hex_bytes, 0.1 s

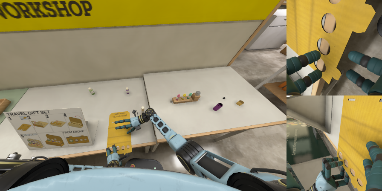R -139 663 220, -87 41 -28, 38 91 13, 112, tips 19 -92 115, 19 65 131, -19 65 131, -19 -93 115. L -193 749 84, -26 82 51, 36 57 -74, 41, tips 19 29 113, 19 -28 113, -19 -28 113, -19 29 113. Base. Camera 1542, 0 79 61, 100 0 0

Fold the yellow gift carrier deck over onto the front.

8037FA80780080080000080080080080080080080080080080080080080D7DE81C800800800A1C800800800800800800800800800800800800800800800
